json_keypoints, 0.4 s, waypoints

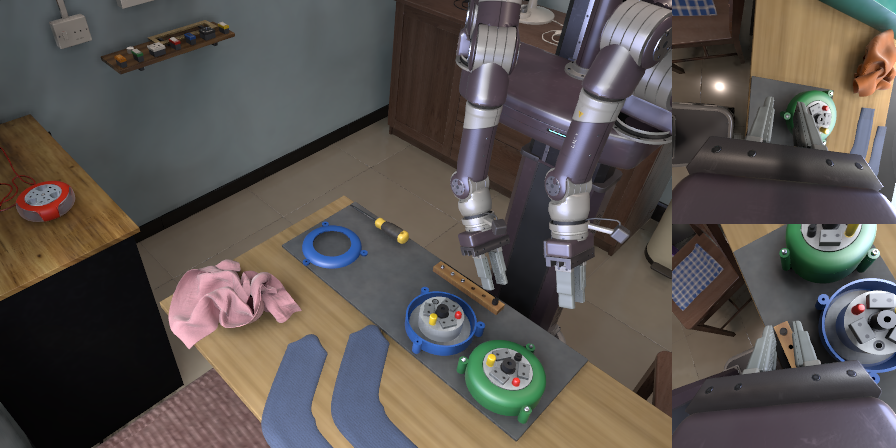R 327 106 85, 16 59 -79, 96 -26 0, 26. L 328 267 168, 26 45 -85, 96 -6 26, 29. Base. Camera 1125 474 976, -50 -55 -67, -74 67 0
{"right": {"points": [307.3, 35.8, 180.0, 304.6, 112.2, 84.7, 349.0, 100.0, 84.8]}, "left": {"points": [297.0, 212.4, 270.4, 351.8, 265.5, 174.6, 304.2, 268.3, 161.6]}, "base": [0.0, 0.0, 0.000]}

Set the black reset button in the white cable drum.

{"right": {"points": [306.9, 52.5, 141.8, 303.3, 129.4, 46.9, 347.7, 117.5, 46.7]}, "left": {"points": [297.8, 212.9, 269.9, 352.6, 266.1, 174.1, 305.0, 268.8, 161.1]}, "base": [0.1, 0.0, 0.000]}
